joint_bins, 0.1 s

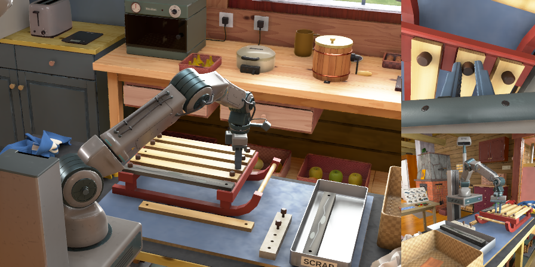R joints 40 58 32 70 -30 61 -116, 650 -251 136, 0 1 -100, -94 -35 0, 19. Torso joints 595. Base. Camera -1158 -787 1117, 85 32 -42, 35 -94 1

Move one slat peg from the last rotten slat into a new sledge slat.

128 128 128 128 128 128 128 84 128 128 128 128
